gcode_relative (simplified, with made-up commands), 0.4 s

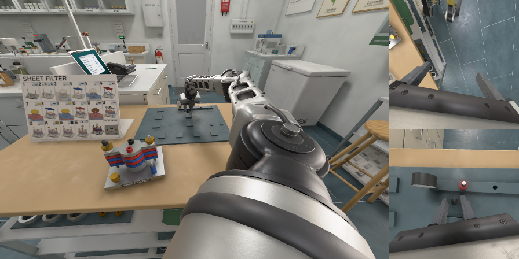R 464 -710 831, 32 -29 -90, -67 -74 0, 30. L 407 223 1171, 0 0 -100, 0 100 0, 110. Base. Head -62 36. Camera 81 -77 1209, 38 -71 -59, -88 -47 0

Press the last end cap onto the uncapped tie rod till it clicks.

T1 G91 G1 X0.1 Y0.1 Z-4.0
